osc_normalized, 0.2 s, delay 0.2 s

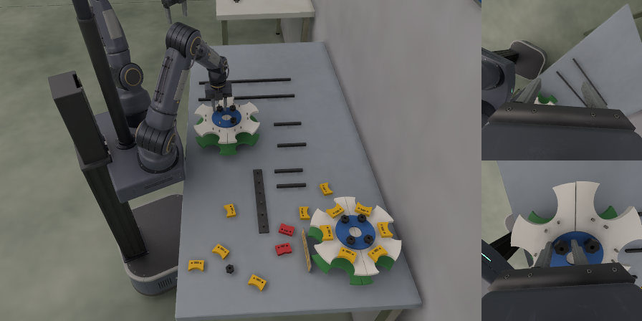R 391 16 966, 0 0 -100, 93 -37 0, 37. L 365 387 1222, 0 0 -100, 92 39 0, 81. Base. Camera -81 -1185 2036, 29 61 -74, 90 -44 -1

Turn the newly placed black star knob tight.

[0.000, 0.004, 0.002, -0.002, 0.000, 0.200, 0.73, 0.000, 0.000, 0.000, 0.000, 0.000, 0.000, -0.48, 0.000, 0.000, 0.000]
